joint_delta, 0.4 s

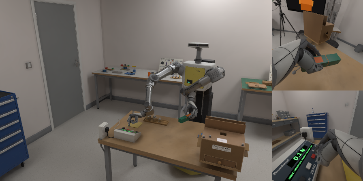R joints 80 26 -110 49 -145 62 -17, 869 -259 83, 71 0 -71, 24 -94 24, 0, tips 23 48 86, 19 51 134, 6 47 80, -11 44 71. L joints 98 37 -112 121 -132 96 23, 566 161 181, 65 -16 -74, -24 -97 0, 30, tips 15 -26 134, 25 -72 135, 7 -73 135, -11 -73 131. Torso joints 698. Base. Camera 2079 851 962, -72 -61 -32, -64 77 -1

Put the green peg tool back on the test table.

R501500500500501500499500t500501501i500500501m500500500r500500500 L422400462446417499537485t501469490i498516495m500509497r500505498 T499
